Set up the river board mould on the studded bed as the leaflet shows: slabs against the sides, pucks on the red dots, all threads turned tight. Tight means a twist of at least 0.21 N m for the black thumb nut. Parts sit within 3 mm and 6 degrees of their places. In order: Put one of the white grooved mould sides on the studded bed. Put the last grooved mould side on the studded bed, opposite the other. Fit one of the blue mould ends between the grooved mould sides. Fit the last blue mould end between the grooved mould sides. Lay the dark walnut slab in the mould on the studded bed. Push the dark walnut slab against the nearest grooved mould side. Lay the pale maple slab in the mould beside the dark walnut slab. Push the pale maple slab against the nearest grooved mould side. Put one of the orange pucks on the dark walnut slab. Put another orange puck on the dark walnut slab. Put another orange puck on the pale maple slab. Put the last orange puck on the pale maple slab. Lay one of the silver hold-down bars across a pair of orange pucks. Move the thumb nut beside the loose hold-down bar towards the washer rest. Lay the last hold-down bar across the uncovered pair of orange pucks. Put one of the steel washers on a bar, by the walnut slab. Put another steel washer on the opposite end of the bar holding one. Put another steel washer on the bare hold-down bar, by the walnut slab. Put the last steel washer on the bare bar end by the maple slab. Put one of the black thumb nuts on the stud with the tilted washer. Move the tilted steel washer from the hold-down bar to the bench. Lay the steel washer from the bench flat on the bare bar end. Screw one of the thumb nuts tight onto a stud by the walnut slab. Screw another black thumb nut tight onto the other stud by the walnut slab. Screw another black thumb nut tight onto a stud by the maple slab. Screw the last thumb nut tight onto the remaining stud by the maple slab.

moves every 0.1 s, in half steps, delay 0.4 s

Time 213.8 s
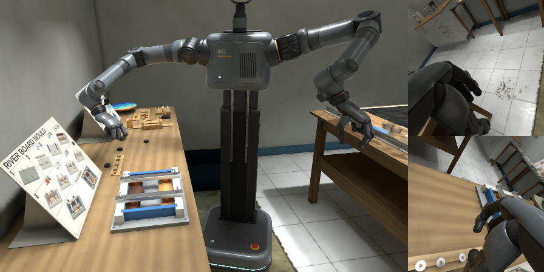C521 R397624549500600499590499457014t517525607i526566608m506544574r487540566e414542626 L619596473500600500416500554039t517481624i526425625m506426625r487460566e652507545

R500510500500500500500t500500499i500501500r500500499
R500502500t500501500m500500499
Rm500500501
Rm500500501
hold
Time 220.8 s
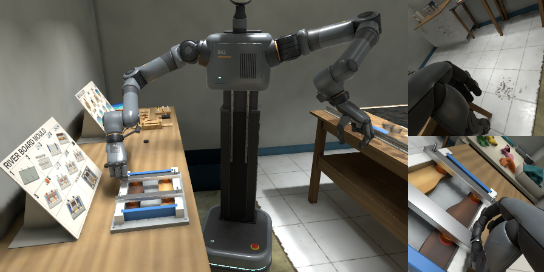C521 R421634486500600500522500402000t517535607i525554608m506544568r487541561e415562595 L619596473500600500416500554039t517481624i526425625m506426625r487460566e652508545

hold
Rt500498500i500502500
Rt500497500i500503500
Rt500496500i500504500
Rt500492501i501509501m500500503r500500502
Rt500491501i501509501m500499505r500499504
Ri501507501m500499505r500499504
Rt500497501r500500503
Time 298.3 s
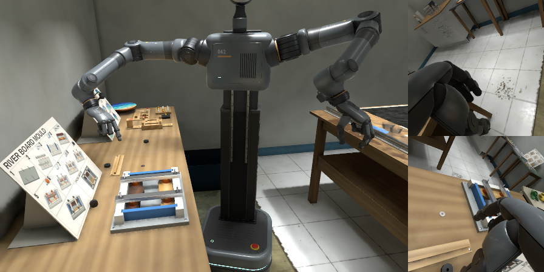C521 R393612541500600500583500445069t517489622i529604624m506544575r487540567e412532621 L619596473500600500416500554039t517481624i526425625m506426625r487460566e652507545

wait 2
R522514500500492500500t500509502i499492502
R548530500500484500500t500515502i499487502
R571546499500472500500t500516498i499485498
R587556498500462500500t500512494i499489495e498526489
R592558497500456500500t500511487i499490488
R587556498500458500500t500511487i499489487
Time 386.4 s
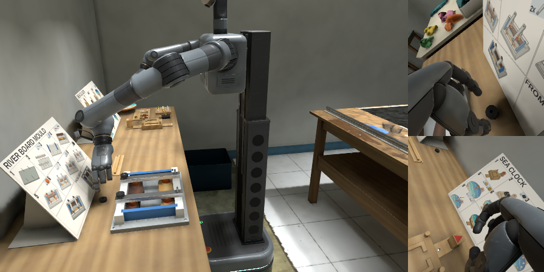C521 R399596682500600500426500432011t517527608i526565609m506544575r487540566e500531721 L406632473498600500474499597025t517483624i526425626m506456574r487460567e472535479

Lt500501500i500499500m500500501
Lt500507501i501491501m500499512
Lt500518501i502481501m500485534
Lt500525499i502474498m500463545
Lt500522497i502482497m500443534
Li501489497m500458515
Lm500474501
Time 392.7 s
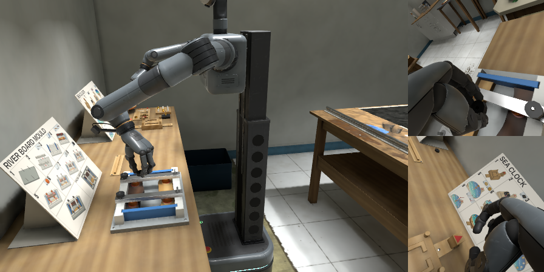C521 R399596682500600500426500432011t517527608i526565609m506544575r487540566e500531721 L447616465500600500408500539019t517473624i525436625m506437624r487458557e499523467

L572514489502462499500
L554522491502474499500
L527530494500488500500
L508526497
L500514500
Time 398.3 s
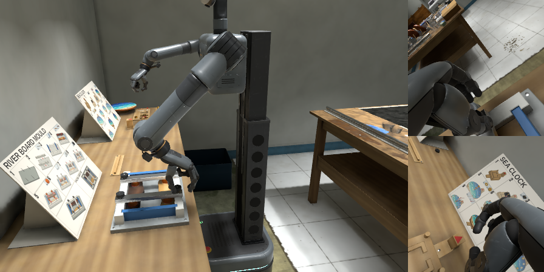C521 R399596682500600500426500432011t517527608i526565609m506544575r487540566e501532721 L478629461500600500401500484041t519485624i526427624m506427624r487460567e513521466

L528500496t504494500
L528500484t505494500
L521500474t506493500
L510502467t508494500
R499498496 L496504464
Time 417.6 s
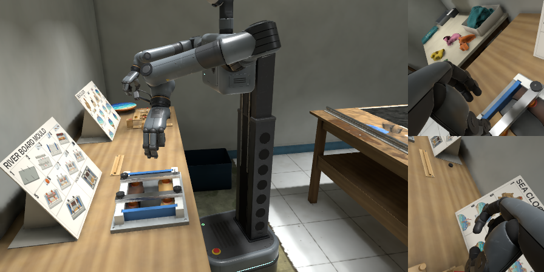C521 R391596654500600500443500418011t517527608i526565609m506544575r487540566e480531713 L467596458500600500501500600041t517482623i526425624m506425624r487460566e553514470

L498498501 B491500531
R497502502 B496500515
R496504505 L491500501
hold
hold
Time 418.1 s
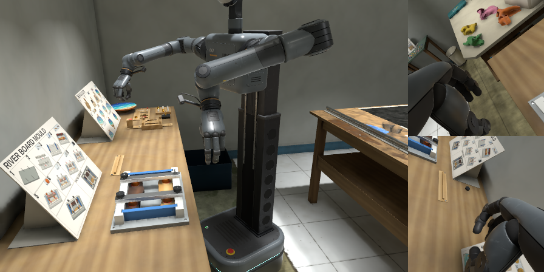C521 R390595625500600500462500408011t517527608i526565609m506544575r487540566e465531703 L507596451500600500480500598041t517482623i526425624m506425624r487460566e585514479

hold
hold
hold
hold
hold
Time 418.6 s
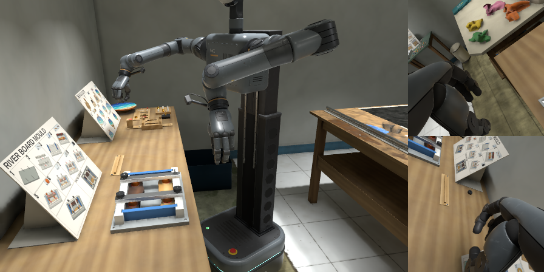C521 R390596624500600500463500407011t517527608i526565609m506544575r487540566e465532703 L508596451500600500478500598041t517482623i526425624m506425624r487460566e585514479

Rt500500501i500502502m500500501
Rt500493509i501511511m500502514
Rt499479515i502526515m500512534
Rt500467512i503534510m500542545
Rt500470505i503527502m500555532
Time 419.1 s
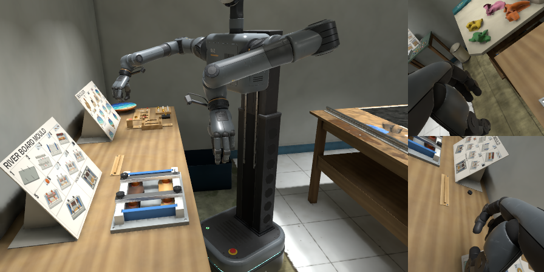C521 R390596624500600500463500407011t517527608i526565609m506544575r487540566e465532703 L508596451500600500478500598041t517482623i526425624m506425624r487460566e585514479

Rt501481499m500547513
Rm500526501
hold
Rt500503501m500500499
R495502482500504500500t500509502i499494501m500492500
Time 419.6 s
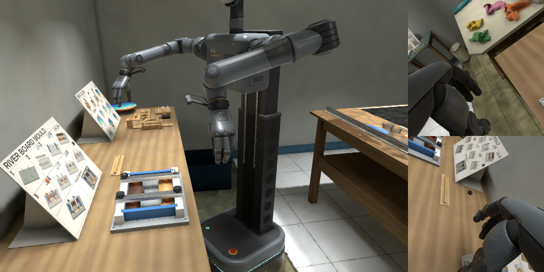C521 R390596624500600500463500407090t517491623i529605624m506591625r487540566e465532703 L508596451500600500478500598041t517482623i526425624m506425624r487460566e585514479

R487504456499510498500t500514501i499489501m500488500
R482506440499514498500t500514501i499489501m500487501
R479506439499516498500t500511500i499488500m500488500e455454465
R481504443499518498500t499511500i499488500m500488500e466506477
R481504443497518499500t500512500i499489500m500488500e471564485
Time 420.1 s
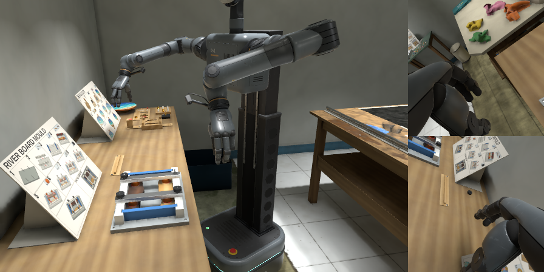C521 R389596621501600500461500408091t517494624i529601625m506601624r487540566e461528700 L508595451500600500478500598041t517482623i526425624m506425624r487460566e585514479

R478510423496524498500t500505500i499490500m500495500e464602474 Le500500500
R471512397495536496500t500503500i500495500m500495500e448616446
R463514376495544496500t500502500i500496500e443618420
R463512371496548498500t500503500m500497500
R464512373496550498500i500497500
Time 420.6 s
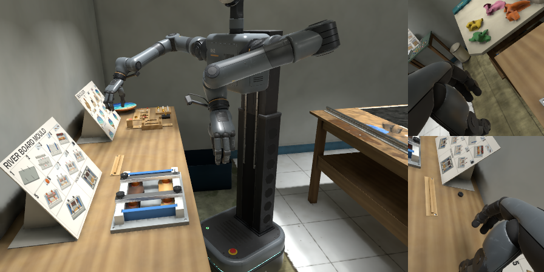C521 R384598605503600499446500416052t517513624i527582625m506581625r487540566e450536693 L508596450500600500478500598041t517482623i526425624m506425624r487460566e585514479

R466510376494550499500i500499500
R466510376493550500500
R466512376493548500500
R466524379493544500500
R468538382494542502500
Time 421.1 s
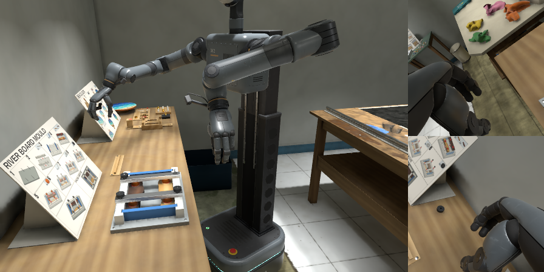C521 R374602573506600493416501446044t517516624i526576625m506577625r487540566e436561665 L508596450500600500478500598041t517482623i526425624m506425624r487460566e585514479

R476562406497536502500
R485586438497526502500e518512411
R491596472497516502500 L499498503
R496588493
R498572501
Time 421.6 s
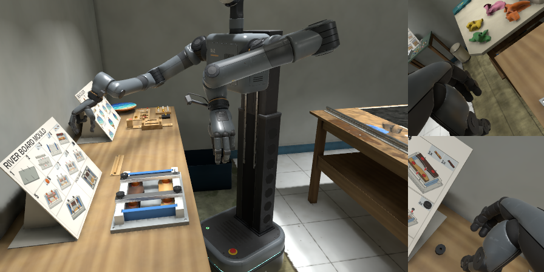C521 R365609540503599486401501486044t517517624i526577625m506577625r487540566e433568627 L508596450500600500478500598041t517482623i526425624m506425624r487460566e585514479

R499556503
R502534499 L502500499
R502514499
hold
hold
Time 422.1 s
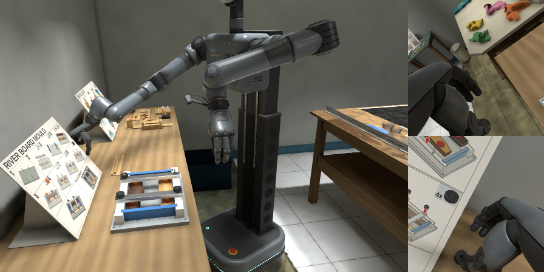C521 R363631534501599484400500495044t517517624i526576625m506577625r487540566e438572617 L508596451500600500478500598041t517482623i526425624m506425624r487460566e585514479

hold
hold
R501524502
R501550504
R501554504
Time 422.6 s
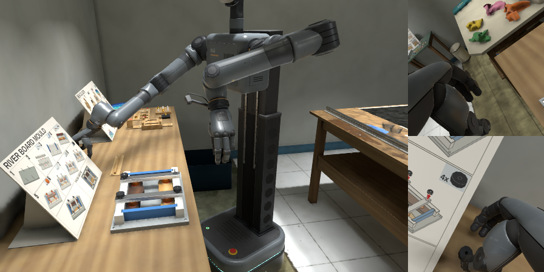C521 R363634534500599484400500495044t517517624i526576625m506577625r487540566e439573617 L508596451500600500478500598041t517482623i526425624m506425624r487460566e585514479

R499542503
R498522501
R500506500
hold
hold
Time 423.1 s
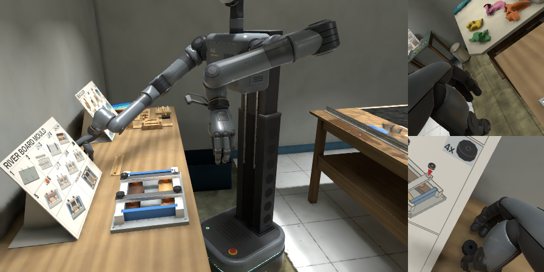C521 R363643535501599484400500496044t517517624i526576625m506577625r487540566e442575613 L508596450500600500478500598041t517482623i526425624m506425624r487460566e585514479

Rt500505500i499494500m500495500
hold
Rt500505500i499494500m500495500
Rt500505500i499494500m500495500
Rt500505500i499494500m500495500
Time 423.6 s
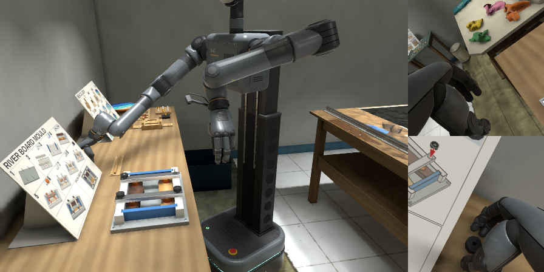C521 R363645535500599484400500496041t517518624i526575625m506576625r487540566e442575613 L508596450500600500478500598041t517482623i526425624m506425624r487460566e585514479

Rt500505500i499494500m500495500
Rt500505500i499494500m500495500
Rt500500499i500498500m500495500
Ri500499499m500495500
Rt500503499i500496499m500499500
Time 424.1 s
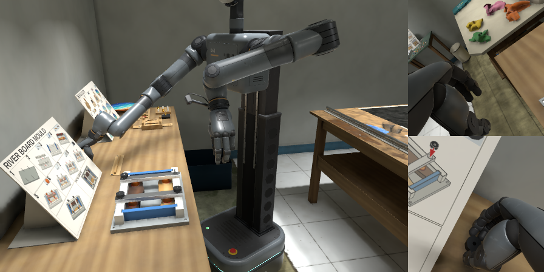C521 R363645535500599484400500496025t517525624i525565625m506568625r487540566e442575613 L508596450500600500478500598041t517482623i526425624m506425624r487460566e585514479

Rt500508499i500495499m500499499
Rt501512498i499494499m500498499r500500497
Rt501513497i499493498m500496498
Rr500500497
R500486500r500500497
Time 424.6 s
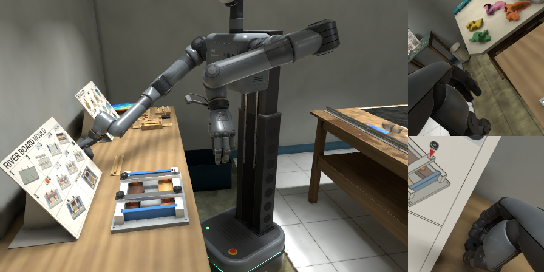C521 R363645535500599484400500496021t517526624i525563625m506564625r487540566e442575613 L508596450500600500478500598041t517482623i526425624m506425624r487460566e585514479

R500460500r500500497
R501430502r500500497e477486534
R507406503e473482542
R526398507499492498500m500495498r500501497e474486555
R557406513501480497500
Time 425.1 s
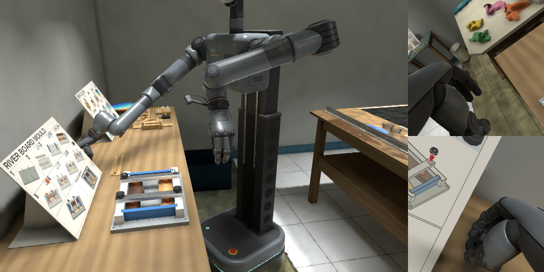C521 R363641535500599484400500496019t517527623i525563625m506564624r487540561e441575615 L508596450500600500478500598041t517482623i526425624m506425624r487460566e585514479

R587434519502468499500
R606466523500460500500r500501499
R617490521501456497500
R623498515501452497500e511504572
R625502504502448499500e508498559
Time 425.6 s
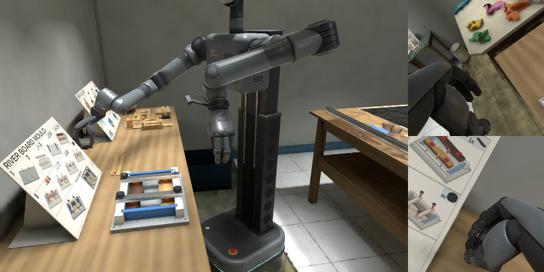C521 R374617537502599484402499482019t517527623i525563625m506564624r487541558e436573632 L508596450500600500478500598041t517482623i526425624m506425624r487460566e585514479

R623502493502446499500e506498542
R620502483501446497500e503498522
R617502471501446497500e499496506
R612502459501444497500
R610500449499444498500
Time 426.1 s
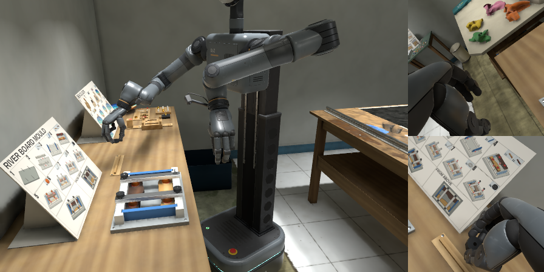C521 R407616540508599487420499440019t517527623i525563625m506564624r487542557e439575650 L508596451500600500478500598041t517482623i526425624m506425624r487460566e585514479

R603500439499446498500
R599500428502446499500
R594500417500448500500
R586500409500450500500
R578500408500454500500
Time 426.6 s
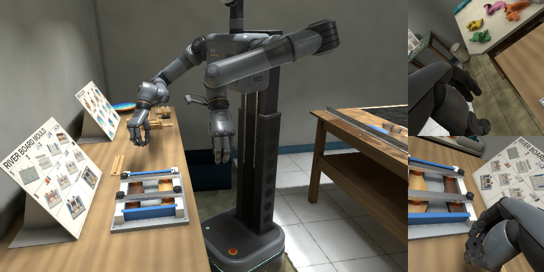C521 R438616529514599493459500409019t517527623i525563625m506564624r487542557e437574644 L508596451500600500478500598041t517482623i526425624m506425624r487460566e585514479

R569500412499460498500
R558506421499470498500
R547512433500478500500
R533520452498484501500
R517528475t502511498r500501499
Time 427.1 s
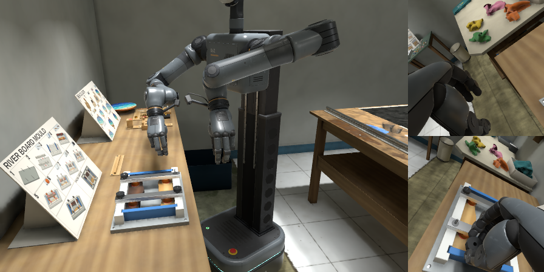C521 R460616505516599501504500400019t517527623i525563625m506564624r487542557e437571617 L508596450500600500478500598041t517482623i526425624m506425624r487460566e585514479

R504526492
hold
R498504501
hold
hold
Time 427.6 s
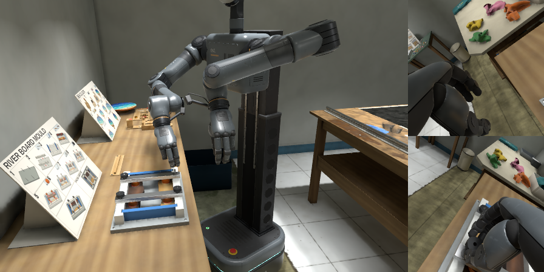C521 R468622494515599503516500401019t517527624i525563625m506564624r486543556e442571605 L508596450500600500478500598041t517482623i526425624m506425624r487460566e585514479

R501502502
R499506503
R497508502
R498510501
R500512500
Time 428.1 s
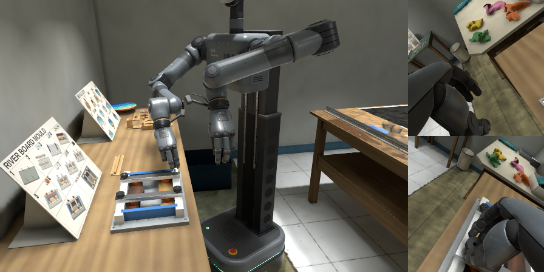C521 R468623494515599502516500401019t517527624i525563625m506564624r486543556e443571605 L508596450500600500478500598041t517482623i526425624m506425624r487460566e585514479

R500512500
R500510500
R500510500
R500510500
R500510500
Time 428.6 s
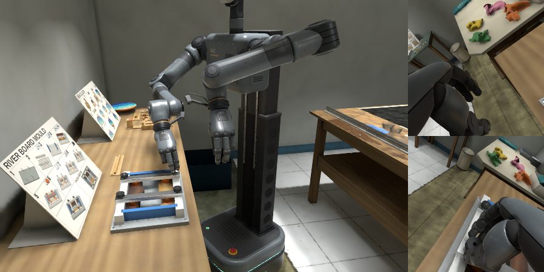C521 R467626494515599502516500401019t517527624i525563625m506564624r486543556e443572605 L508596450500600500478500598041t517482623i526425624m506425624r487460566e585514479

R500510500e499498498
R500500500
hold
hold
hold
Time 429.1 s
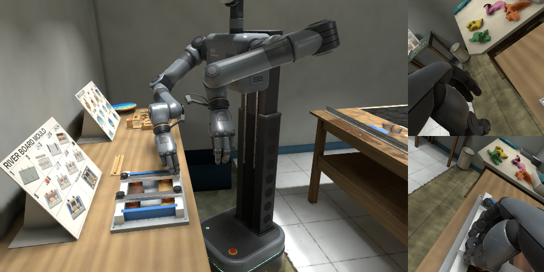C521 R468628494515599502516500401019t517527624i525562625m506563624r486543556e444572605 L508596451500600500478500598041t517482623i526425624m506425624r487460566e585514479

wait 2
Rm500497499
R501500497501500504500t500505499i500497499m500498499
R502502492498500511500t500499500i500501500m500501500
R501504487496500519500
R503504486497500524500t500500499i500503500m500503500
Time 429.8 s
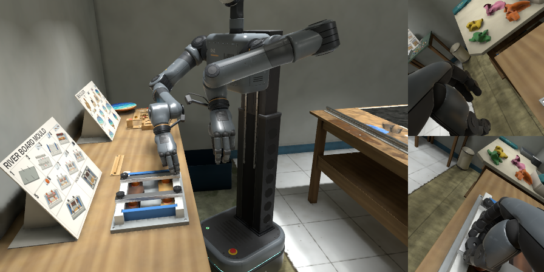C521 R468628494515599502516500401019t517527624i525562625m506563624r486543556e444572605 L508596451500600500478500598041t517482623i526425624m506425624r487460566e585514479

R502502489498500516500t500501499i500503500m500503500
R500502493t500502499i500504500m500504500
R499502496498500501500t499500499i501509500m500507500r500498504
Rm500506501r500499505
Rt499503500r500499505
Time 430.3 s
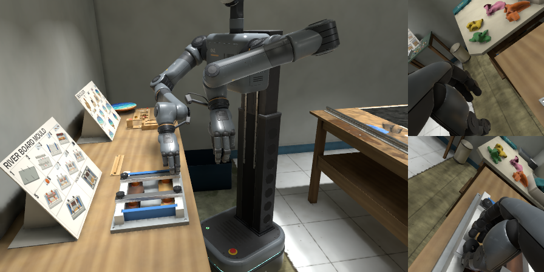C521 R468628492501600501516501401030t518519624i525565625m506566624r486543556e445572602 L508595451500600500478500598041t517482623i526425624m506425624r487460566e585514479

R501500497t499504500r500499506
R509500496
R520500494t499505500r500499504
R523500487t500507499
R520500480
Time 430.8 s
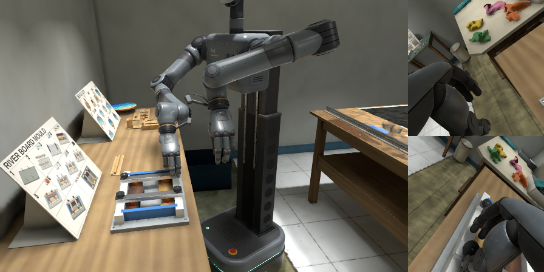C521 R468628492500600500516500401040t517516624i526573625m506573625r487541563e445572602 L508595451500600500478500598041t517482623i526425624m506425624r487460566e585514479

R512500471t502510499
R500500467t501513499
R485500469t499514499
R471500478t496511499
R467500493t495505499
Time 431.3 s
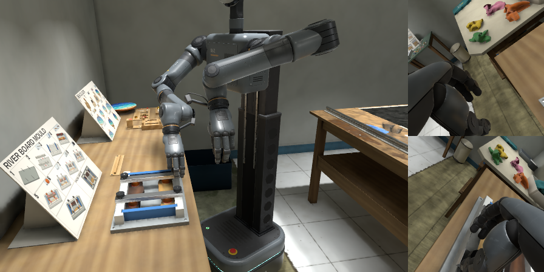C521 R472628488500600501515500401044t518512624i526573625m506573625r487540567e448572598 L508595451500600500478500598041t517482623i526425624m506425624r487460566e585514479

R467500508t496500500
R474500519t498497500 L498498504
R483502525t498493501
R499502527t499491501 L502500499
R509502528t501488502
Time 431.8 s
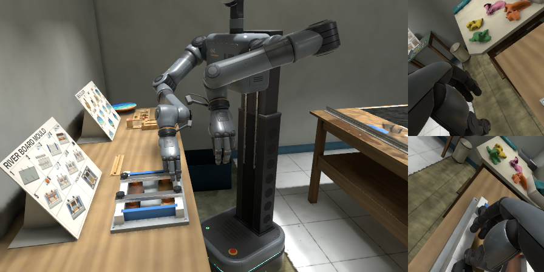C521 R467628484500600500516500401027t517530622i526573625m506573625r487540567e448570595 L508596450500600500478500598041t517482623i526425624m506425624r487460566e586514479

R517502522t502488502 L501498502
R525500517t504490501
R529500507t505494501
R529500497t505499500
R524500486t504501500
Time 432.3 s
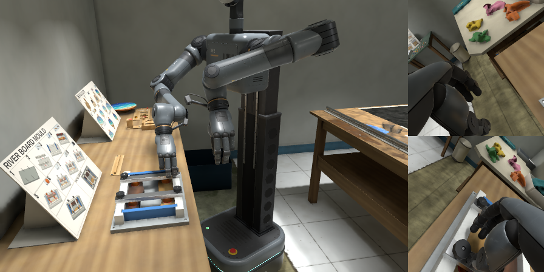C521 R465629490500600500516500401036t512520623i526573625m506573625r487540567e445572602 L508596450500600500478500598041t517482623i526425624m506425624r487460566e585514479

R517500479t503504500
R508498476t501505500
R498498475t499507500
R485500474t498509499
R474500479t497508499
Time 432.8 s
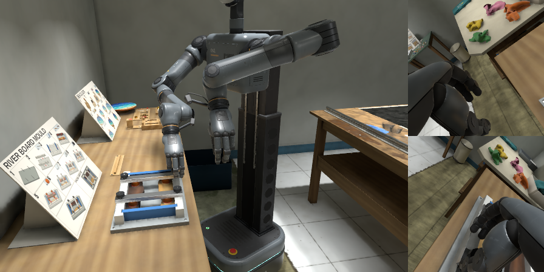C521 R472629489500600500516500401044t519512624i526573625m506573625r487540567e448573599 L508595451500600500478500598041t517482623i526425624m506425624r487460566e585514479

R465500490t494508499
R463502505t493503500
R466504520t493498500
R477504530t494494501
R493504533t495490501 L499498503
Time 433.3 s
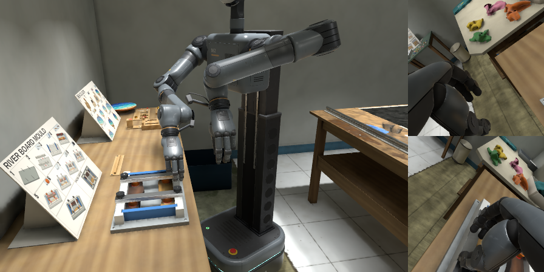C521 R470628483501600500515500401032t522525623i526573625m506573625r487540567e450571595 L509596450500600500478500598041t517482623i526425624m506425624r487460566e586514479

R505504530t498488501
R515502523t501488501
R524500515t503491501 L503500501
R529502507t505495501
R529500500t506499501
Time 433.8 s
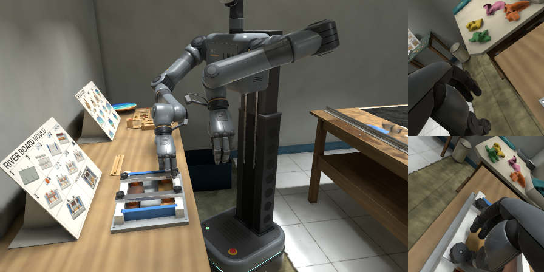C521 R465629489500600500515500401033t512523623i526573625m506573625r487540567e446572601 L508596450500600500478500598041t517482623i526425624m506425624r487460566e585514479

R524500489t505502500 L502500499
R517500479t503504500
R507500474t502506500
R497500473t500508500
R483500475t499509499 L498500501
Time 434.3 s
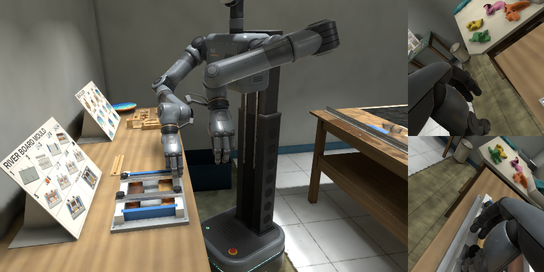C521 R471629490500600500516500401044t517513624i526573625m506573625r487540567e448574601 L508596451500600500478500598041t517482623i526425624m506425624r487460566e585514479

R473500482t497508499
R464500493t494507499 L497500499
R464502507t493502500
R468504521t493498500
R477504530t494493501 L497498502
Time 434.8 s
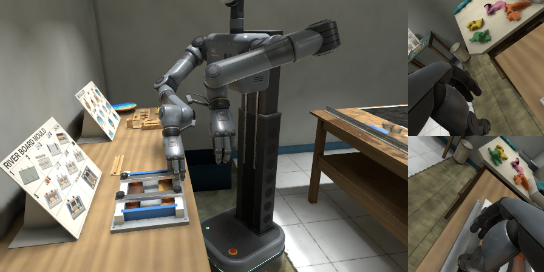C521 R471629484501600500516500401035t523521623i526573625m506573625r487540567e450572595 L509596451500600500478500598041t517482623i526425624m506425624r487460566e586514479

R490504533t496489501
R504504531t499487502e485504524
R515504523t502488501 L504500502
R523502516t504491501
R527500508t505495501
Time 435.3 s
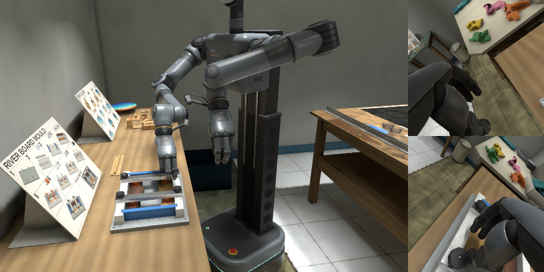C521 R465628488500600500516500401030t513527622i526573625m506573625r487540567e447572600 L508596450500600500478500598041t517482623i526425624m506425624r487460566e585514479

R528500498t505499501
R523500487t504502500 L502500499
R516500480t503505500
R506500477t502506500 L497500499
R497500473t500508499
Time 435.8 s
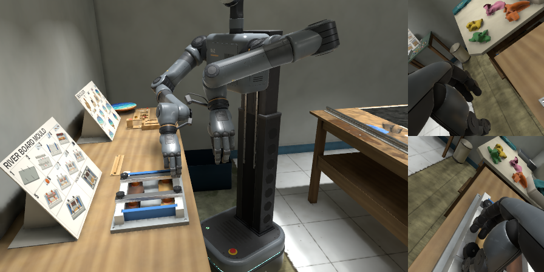C521 R470629491500600500516500401044t515512624i526573625m506573625r487540567e447574602 L508596451500600500478500598041t517482623i526425624m506425624r487460566e585514479

R485500474t499510499
R474500479t496510499
R464502493t494507499
R462502508t493502500 L498500501
R467502522t494498500
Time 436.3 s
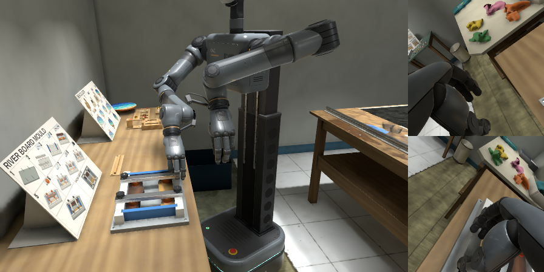C521 R472629485501600500516500401040t522517624i526573625m506573625r487540567e450572596 L509595451500600500478500598041t517482623i526425624m506425624r487460566e585514479

R477504530t495493501 L498498504
R492504532t497490501
R505504530t499488502
R515504523t502488502 L503500501
R524502515t504491501
